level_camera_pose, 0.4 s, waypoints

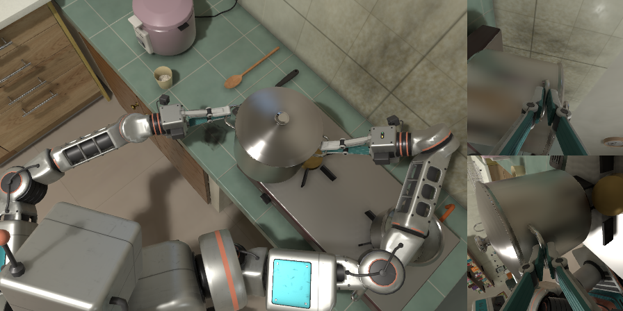R 302 898 347, -84 53 14, 50 85 -18, 7. L 10 898 451, 98 1 21, 0 -100 1, 8. Camera 1195, 4 94 34, 100 -4 0
R576724337416553514550585482007 L502724363598501521500400501008

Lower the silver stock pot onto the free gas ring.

R576724337416552514549585481000 L503724362598500520500400500030
